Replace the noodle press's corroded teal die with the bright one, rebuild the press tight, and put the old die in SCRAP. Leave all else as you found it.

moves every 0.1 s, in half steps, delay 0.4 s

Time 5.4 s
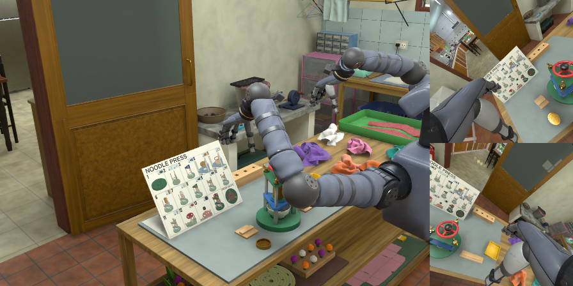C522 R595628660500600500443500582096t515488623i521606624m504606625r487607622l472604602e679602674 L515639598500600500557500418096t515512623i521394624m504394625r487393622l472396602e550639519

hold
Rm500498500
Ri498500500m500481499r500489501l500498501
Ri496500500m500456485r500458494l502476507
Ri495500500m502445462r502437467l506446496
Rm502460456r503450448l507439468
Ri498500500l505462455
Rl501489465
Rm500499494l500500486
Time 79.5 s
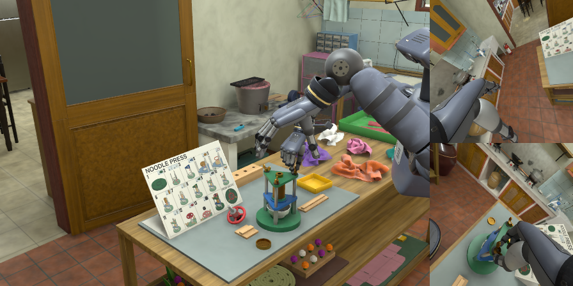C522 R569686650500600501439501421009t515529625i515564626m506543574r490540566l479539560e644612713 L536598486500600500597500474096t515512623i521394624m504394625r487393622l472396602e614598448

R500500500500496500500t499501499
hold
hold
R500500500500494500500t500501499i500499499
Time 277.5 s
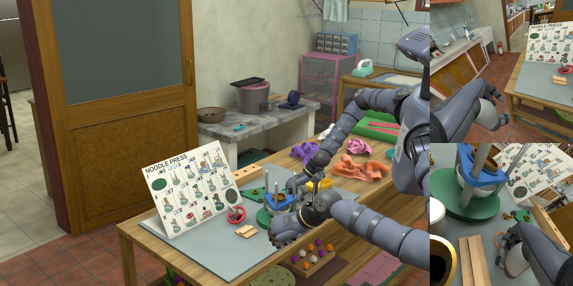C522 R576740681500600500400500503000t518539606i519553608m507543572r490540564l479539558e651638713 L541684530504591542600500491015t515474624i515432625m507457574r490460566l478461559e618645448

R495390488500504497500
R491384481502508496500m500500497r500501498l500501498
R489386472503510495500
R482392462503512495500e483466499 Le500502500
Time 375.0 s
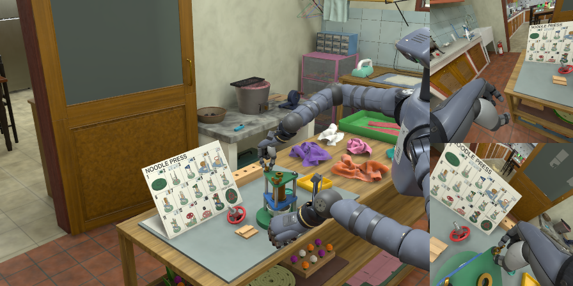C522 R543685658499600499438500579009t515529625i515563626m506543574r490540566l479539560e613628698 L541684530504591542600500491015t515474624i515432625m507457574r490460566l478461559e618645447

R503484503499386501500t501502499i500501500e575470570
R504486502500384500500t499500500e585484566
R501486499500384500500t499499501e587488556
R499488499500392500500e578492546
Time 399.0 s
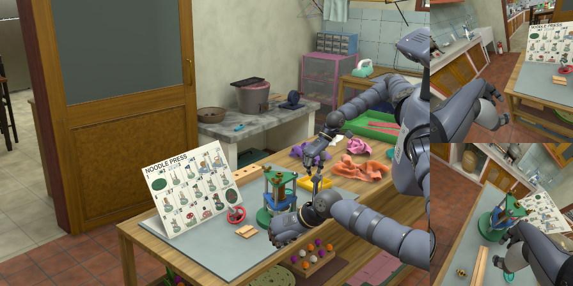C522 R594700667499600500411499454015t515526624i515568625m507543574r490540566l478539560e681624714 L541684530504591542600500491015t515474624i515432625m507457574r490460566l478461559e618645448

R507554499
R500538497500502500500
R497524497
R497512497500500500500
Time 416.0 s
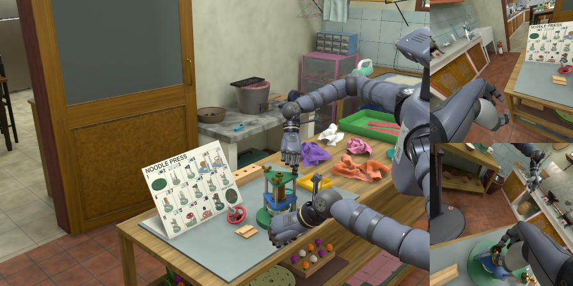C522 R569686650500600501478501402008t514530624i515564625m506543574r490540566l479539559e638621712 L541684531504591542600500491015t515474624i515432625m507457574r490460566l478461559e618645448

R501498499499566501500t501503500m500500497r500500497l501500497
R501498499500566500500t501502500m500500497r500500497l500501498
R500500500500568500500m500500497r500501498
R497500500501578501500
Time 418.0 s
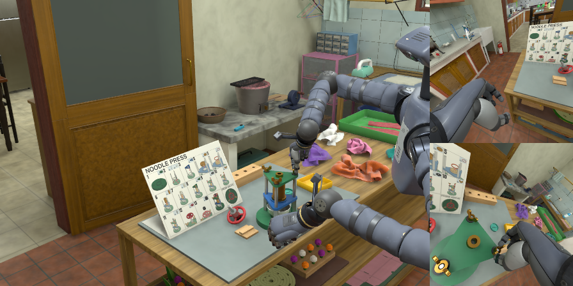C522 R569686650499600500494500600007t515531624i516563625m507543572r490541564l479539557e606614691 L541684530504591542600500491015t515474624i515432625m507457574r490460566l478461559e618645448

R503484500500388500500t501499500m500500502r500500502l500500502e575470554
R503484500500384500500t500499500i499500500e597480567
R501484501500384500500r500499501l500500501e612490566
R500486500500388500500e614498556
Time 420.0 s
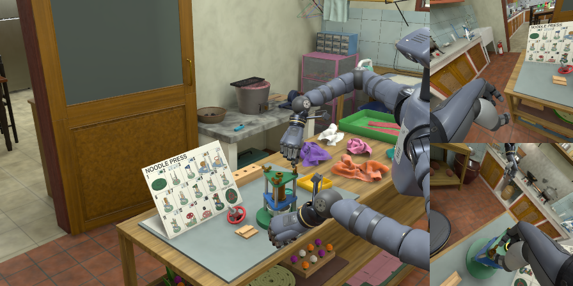C522 R569680650500600501463501407008t515530624i515563625m507543574r491540566l479539560e642618713 L541684530504591542600500491015t515474624i515432625m507457574r490460566l478461559e618645447

R501526501500516500500e505502503
R503514503503572500500e554498527
R503504503501602501500e581492537
R501500501499606501500
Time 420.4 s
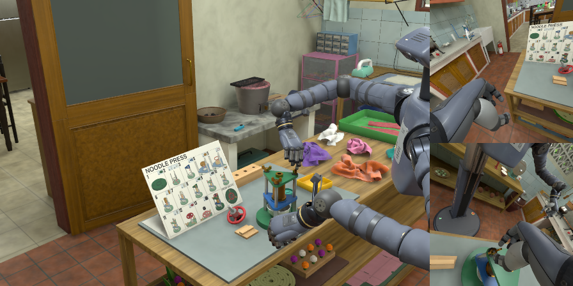C522 R569682650500600500538500408008t515530624i515563625m507543574r491540566l479539560e625623706 L541684530504591542600500491015t515474624i515432625m507457574r490460566l478461559e618645447

R500498500499598501500
R499498499500584500500t501500500i500499500
R499498499500572500500
R500500500501566501500e528486507
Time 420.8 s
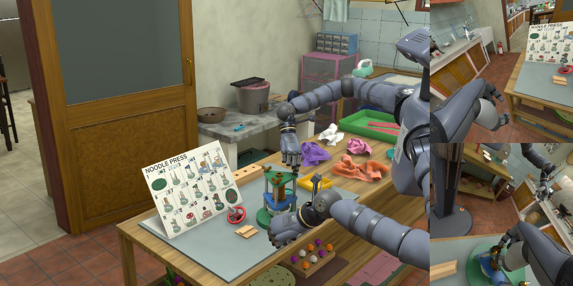C522 R569686650500600501498501400009t514530624i515564625m507543574r491540566l479539560e633622710 L541684530504591542600500491015t515474624i515432625m507457574r490460566l478461559e618645447

R503500500501566501500t502501500e517486504
R501498499500566500500
R500500500499564501500t502501500e495496497
R500500500499566501500
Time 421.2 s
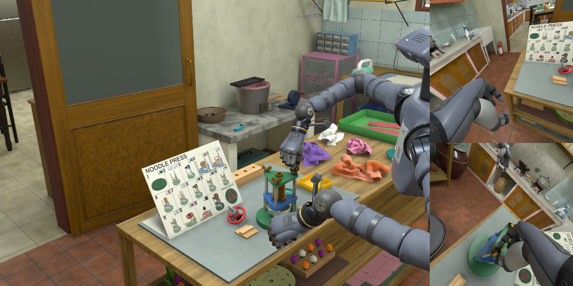C522 R569686650501600500437501422009t514529624i515563625m507543574r491540566l479539560e645620714 L541684530504591542600500491015t515474624i515432625m507457574r490460566l478461559e618645447

R499498499500576500500
R499500499500586500500
R499500499500596500500t502501500i500498500
R499500499500608500500e396512458
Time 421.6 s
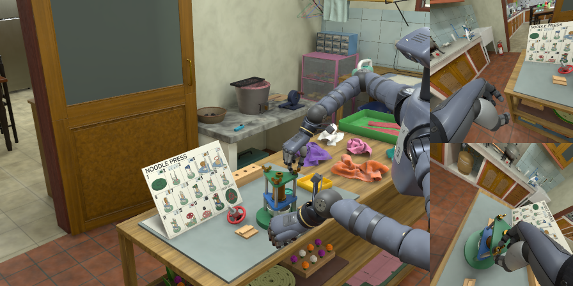C522 R569686650500600500408501461009t514530624i515564626m507543574r491540566l479539560e647618714 L541684530504591542600500491015t515474624i515432625m507457574r490460566l478461559e618645447

R499500499501614499500
R499500499501616499500t502502500e390514440
R499502499501616499500i500499499e395488430
R500500500503616497500e411466429 Le501506501
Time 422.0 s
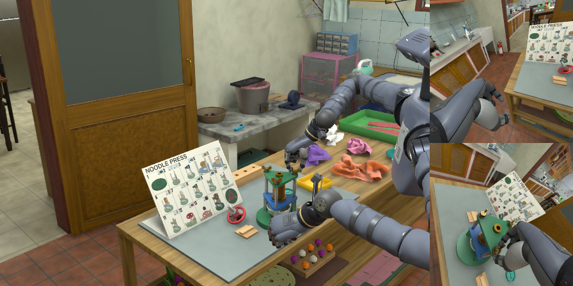C522 R569686650500600499403500523009t515530625i515564626m507543574r491540566l479539560e637621711 L541684530504591542600500491015t515474624i515432625m507457574r490460566l478461559e618645447

R500496500503564497500
R500490500501470499500e511474506
R501486501499406499500e558464547
R505484503499386499500t502501499e586470560
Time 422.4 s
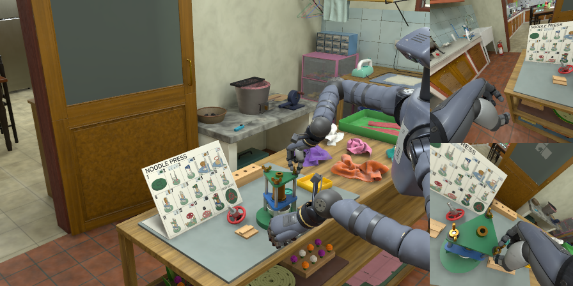C522 R569686650499600499455501589008t515530625i515563626m507543574r491540566l479539560e614622699 L541684530504591542600500491015t515474624i515432625m507457574r490460566l478461559e618645447

R504486502500384500500t500500499i500501501e603484561
R501488499500386500500t499499500e614492559
R499486499500392500500i500501500e608494546
R500488500500404500500
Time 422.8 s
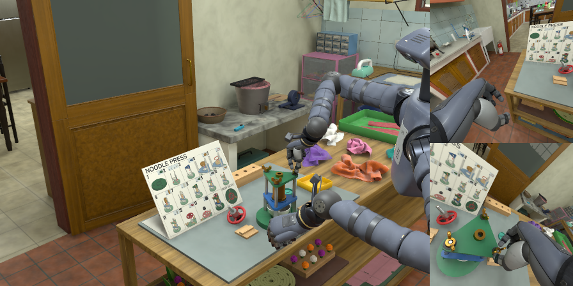C522 R568684650500600500449500586007t516531625i515562625m507544574r491540566l479539560e614615699 L541684530504591542600500491015t515474624i515432625m507457574r490460566l478461559e618646448

R501494501499414499500
R501496501497420500500t499500500
R499496501497428500500
R497500503499434501500
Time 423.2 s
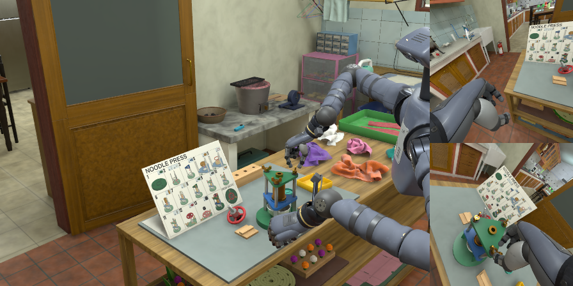C522 R569681650500600501402500518008t516531624i515563626m507544574r491540566l479539560e636612711 L541684530504591542600500491015t515474624i515432625m507457574r490460566l478461559e618645448

R497500500499436501500
R499500501500436500500e492516499
R499500501500434500500e482534497
R500500500500432500500
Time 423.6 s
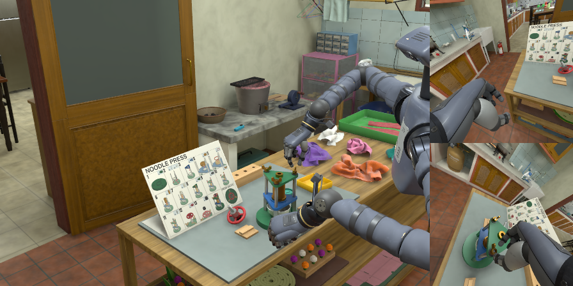C522 R569680650501600501409501458008t515531624i515563625m507544574r491540566l479539560e647612714 L541684530504591542600500491015t515474624i515432625m507457574r490460566l478461559e618645448

R500498500500422500500
R500500500500408500500
R500504497499396499500
R499508499499388499500
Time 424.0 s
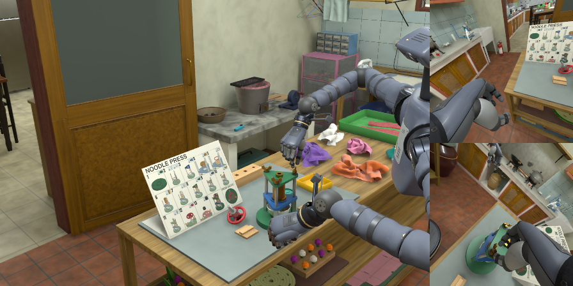C522 R569680650500600501439501420008t515531624i515563625m507544574r491540566l479539560e645615714 L541684530504591542600500491015t515474624i515432625m507457574r490460566l478461559e618646448

R499516499500402500500
R500528500500446500500
R501528501500502500500e500504500
R503516503501562501500e547494525
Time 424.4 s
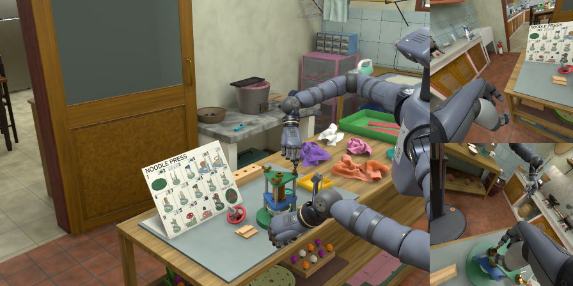C522 R569680650500600500503500400008t515531624i515563625m507544574r491540566l479539560e633620710 L541684530504591542600500491015t515474624i515432625m507457574r490460566l478461559e618646448

R503506503503602500500e580492539
R504502502500614500500
R501500499499608501500t501500500e581478527
R499498499499590501500
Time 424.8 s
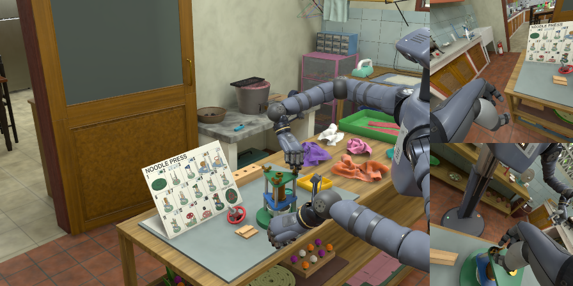C522 R568685649501600500542499409008t515531624i515563625m507544574r491540566l479539560e623623705 L541684530504591542600500491015t515474624i515432625m507457574r490460566l478461559e618646448

R499498499501574501500t502500500
R500500500501566501500i499499500
R500500500499564501500
R501500499499564501500
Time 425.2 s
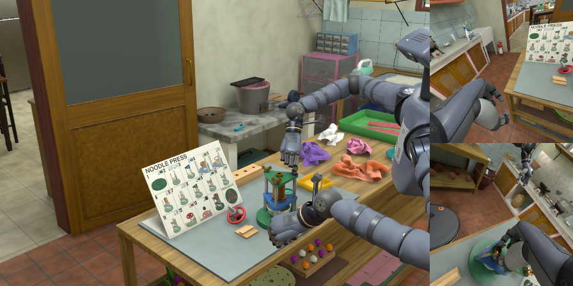C522 R569686650501600500465501406009t514530624i515564625m507544574r491540566l479539560e640620712 L541684531504591542600500491015t515474624i515432625m507457574r490460566l478461559e618645448

R500498500500566500500t502501500
R500500500500568500500
R499500499500576500500i500499500
R499498499500584500500
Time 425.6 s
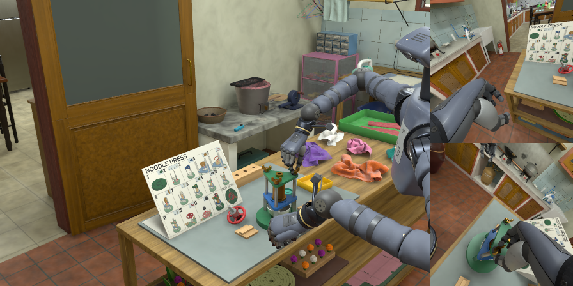C522 R569686650500600500423501436009t514530624i515563625m507544574r491540566l479539560e647617714 L541684530504591542600500491015t515474624i515432625m507457574r490460566l478461559e618645448

R499500499500592500500e429510480
R497500500500604500500t502501500
R497500500503614500500e385512449
R499500499503618500500i500499500e385512439
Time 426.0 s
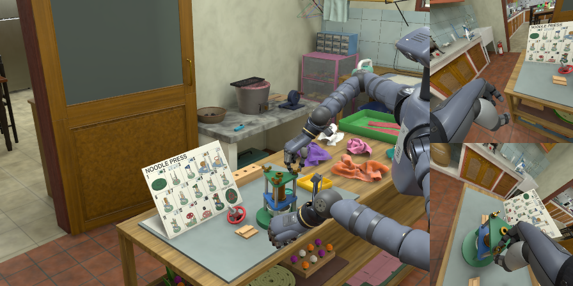C522 R569686650501600500401501484009t515530624i515564626m507544574r491540566l479539560e645619714 L541684530504591542600500491015t515474624i515432625m507457574r490460566l478461559e618645448

R499500499501618499500e394492431 Le500504500
R499500499500618497500e405454426 Le500500500
R500498500501600499500e427440433
R500498500503554497500
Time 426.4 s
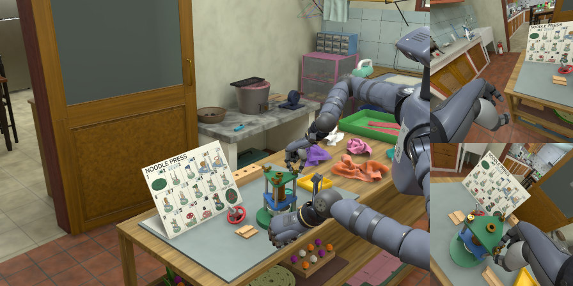C522 R569686650500600499418500557009t515530625i515563626m507544574r491540566l479539560e626622707 L541684530504591542600500491015t515474624i515432625m507457574r490460566l478461559e618645448

hold
Ri500499499
R501500501
R501498501500482500500t502502499e507486505
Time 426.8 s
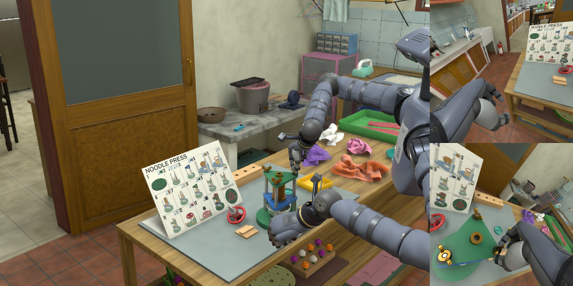C522 R569686650499600500488500599009t515530625i515563626m507544574r491540566l479539560e607615692 L541684530504591542600500491015t515474624i515432625m507457574r490460566l478461559e618645448

R501490501500438500500
R501486501500402500500
R504484502497388500500t500501500i500501501e583474560
R504486502497384500500t499499501e601478563
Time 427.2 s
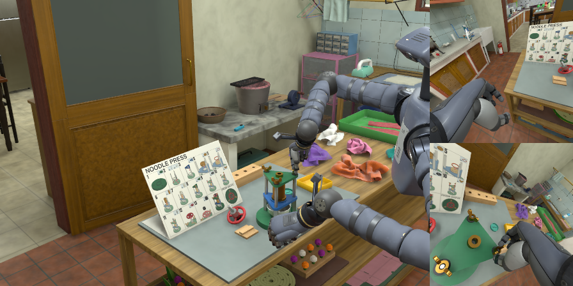C522 R569686650500600500495500600008t515530625i515563625m507544574r491540566l479539560e605615691 L541684530504591542600500491015t515474624i515432625m507457574r490460566l478461559e618645448

R503486500500384500500t498499500e614490565
R501486499500390500500e612500553
R500488500499402501500t499499500e596496535
R499492501499414501500e574490523
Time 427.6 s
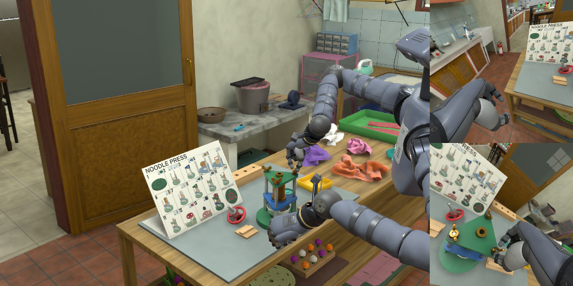C522 R569684650501600500436501577006t517532624i515563625m507544574r491540566l479539560e617609700 L541684530504591542600500491015t515474624i515432625m507457574r490460566l478461559e618645448

R500494500497424500500e547488511
R499496501497434500500
R499498501499440501500
R499500501499442501500e507502502
